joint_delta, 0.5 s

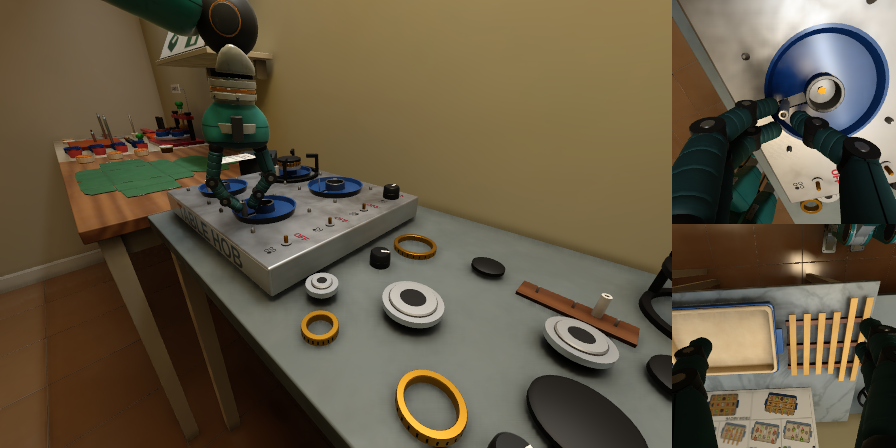R joints -15 89 56 125 -70 115 125, 238 -435 274, 0 0 -100, 0 100 0, 126, tips 0 -75 146, 12 74 147, -12 74 147. L joints 70 101 -77 114 -87 71 4, 352 459 87, -4 7 -100, 91 -42 -7, 8, tips 0 14 146, 12 -13 147, -12 -9 145. Torso joints 477. Base. Head 45 26. Camera 173 65 242, 63 64 -44, 71 -71 0

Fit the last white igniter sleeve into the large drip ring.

L521508521506520537502513t500506500i500494499m500491502 B500500500 E499500
